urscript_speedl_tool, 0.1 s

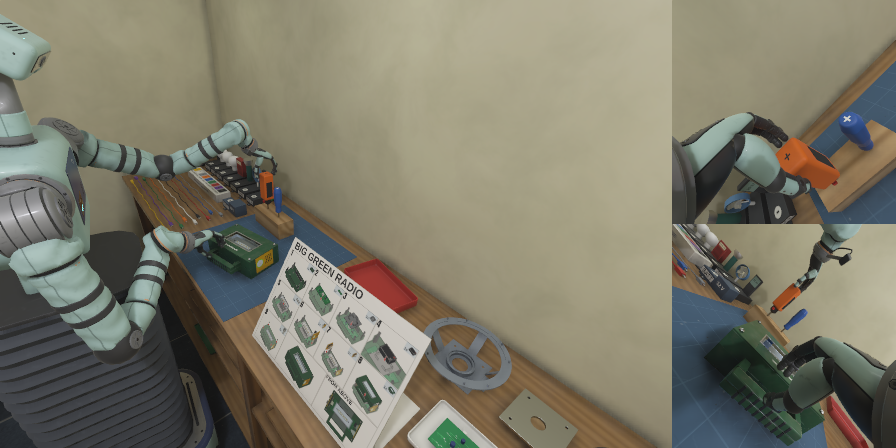R -375 655 901, 26 91 33, 54 -42 73, 34, tips 12 16 105, 18 63 105, 3 63 106. L -253 513 1220, -1 100 0, -77 0 -64, 56, tips 13 -4 105, 18 -73 105, 4 -73 105. Base. Camera 738, 2 51 86, 100 -4 0

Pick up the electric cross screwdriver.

speedl(in_tool([0.008, -0.049, 0.100, 0.00, 0.00, 0.00]), a=5) # right
rq_move(147) # right
set_thumb([0.000, 0.000, 0.000]) # right
set_index([0.000, 0.000, 0.000]) # right
set_middle([0.000, 0.000, 0.000]) # right
speedl(in_tool([-0.005, 0.002, 0.111, 0.00, 0.00, 0.00]), a=5) # left
rq_move(85) # left
set_thumb([-0.010, 0.031, 0.000]) # left
set_index([0.000, 0.000, 0.000]) # left
set_middle([0.000, 0.000, 0.000]) # left
set_base([0.000, 0.000, 0.00])
